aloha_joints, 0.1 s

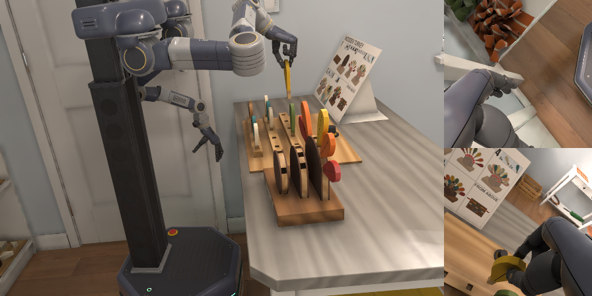R joints 6 89 -71 96 50 -98 72, 480 65 1024, 6 4 -100, 99 15 6, 2, tips 15 33 124, 16 55 126, 7 45 63, -10 42 56, -22 42 51. L joints -5 -44 36 94 38 -50 -44, 92 360 562, -42 0 -91, -91 0 42, 96, tips 15 12 123, 21 -106 124, 4 -106 125, -13 -107 122, -28 -104 102. Torso joints 520. Base. Camera 469 -1275 1310, -17 90 -40, 99 13 -11
[-0.086, -0.771, 0.629, 1.642, 0.667, -0.874, -0.764, 1.00, 0.015, 0.012, 0.123, 0.021, -0.106, 0.124, 0.004, -0.106, 0.125, -0.013, -0.107, 0.122, -0.028, -0.104, 0.102, 0.099, 1.549, -1.240, 1.668, 0.881, -1.704, 1.258, 0.02, 0.015, 0.033, 0.124, 0.016, 0.055, 0.126, 0.007, 0.045, 0.063, -0.010, 0.042, 0.056, -0.022, 0.042, 0.051, 0.520, 0.000, 0.000, 0.000]

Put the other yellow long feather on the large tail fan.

[-0.086, -0.771, 0.629, 1.642, 0.667, -0.873, -0.763, 1.00, 0.015, 0.012, 0.123, 0.021, -0.106, 0.124, 0.004, -0.106, 0.125, -0.013, -0.107, 0.122, -0.028, -0.104, 0.102, 0.224, 1.593, -1.198, 1.718, 0.958, -1.727, 1.161, 0.00, 0.016, 0.047, 0.120, 0.018, 0.042, 0.120, 0.007, 0.045, 0.062, -0.010, 0.042, 0.056, -0.021, 0.041, 0.052, 0.520, 0.000, 0.000, 0.000]
